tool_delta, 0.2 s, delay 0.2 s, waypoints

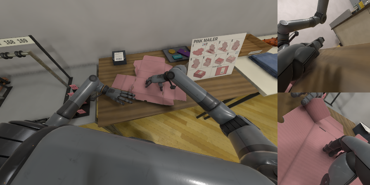R 117 574 407, -4 100 2, -94 -4 34, 96, tips 17 -13 122, 29 106 123, 6 105 125, -18 107 121. L -111 594 287, 48 85 -23, -84 52 17, 26, tips 58 -103 74, 33 -139 101, 6 -153 101, -22 -143 98. Base. Head 12 58. Camera 1370, 0 85 53, 100 0 0

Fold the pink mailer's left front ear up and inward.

R503498521498502499491t501527505i500500500m500491502r500501499 L451475491513510474499t501500500i500498496m500501501r500499499 B500500500
